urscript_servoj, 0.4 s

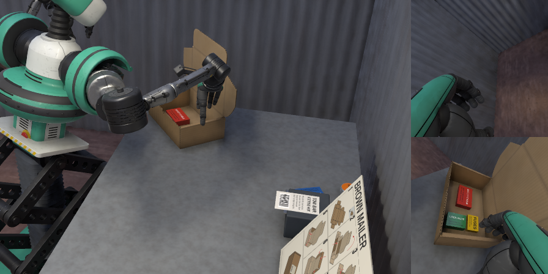R joints 85 126 -63 128 131 -67 -44, 324 -389 923, -8 1 -100, 71 71 -6, 96, tips 15 -9 124, 22 104 125, 4 103 126, -13 104 121, -27 97 106. L joints 16 45 38 134 71 -98 -15, 432 358 934, 20 9 -97, -85 50 -13, 40, tips 15 -19 125, 21 -75 125, 4 -74 125, -12 -75 121, -28 -77 109. Torso joints 141. Base. Camera -767 -1324 1727, 65 55 -53, 66 -75 4
servoj([1.4760, 2.2042, -1.0986, 2.2328, 2.2925, -1.1755, -0.7726]) # right
rq_move(0) # right
set_thumb([0.015, -0.009, 0.124]) # right
set_index([0.022, 0.104, 0.125]) # right
set_middle([0.004, 0.103, 0.126]) # right
set_ring([-0.013, 0.104, 0.121]) # right
set_little([-0.027, 0.097, 0.106]) # right
servoj([0.2799, 0.7912, 0.6606, 2.3377, 1.2373, -1.7183, -0.2630]) # left
rq_move(148) # left
set_thumb([0.015, -0.019, 0.125]) # left
set_index([0.021, -0.075, 0.125]) # left
set_middle([0.004, -0.074, 0.125]) # left
set_ring([-0.012, -0.075, 0.121]) # left
set_little([-0.028, -0.077, 0.109]) # left
set_torso([0.141])
set_base([0.000, 0.000, 0.0000])

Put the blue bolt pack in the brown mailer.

servoj([1.4471, 2.3061, -1.1727, 2.0205, 2.2480, -1.1035, -0.6831]) # right
set_thumb([0.015, -0.012, 0.123]) # right
set_index([0.021, 0.106, 0.124]) # right
set_middle([0.004, 0.106, 0.126]) # right
set_ring([-0.013, 0.107, 0.121]) # right
set_little([-0.028, 0.104, 0.102]) # right
servoj([0.2804, 0.7921, 0.6594, 2.3375, 1.2369, -1.7184, -0.2623]) # left
set_thumb([0.015, -0.020, 0.125]) # left
set_base([0.000, 0.000, -0.0004])
